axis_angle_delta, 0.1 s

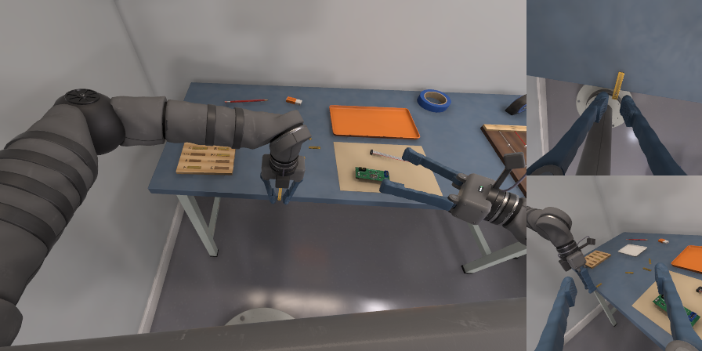R 393 -332 187, 69 70 -18, 69 -71 -14, 124. L 441 -81 22, 0 0 -100, -14 -99 0, 20. Camera 93 -6 617, 58 -5 -81, -8 -100 0

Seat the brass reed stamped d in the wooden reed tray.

left position: 0.0 0.0 -0.9
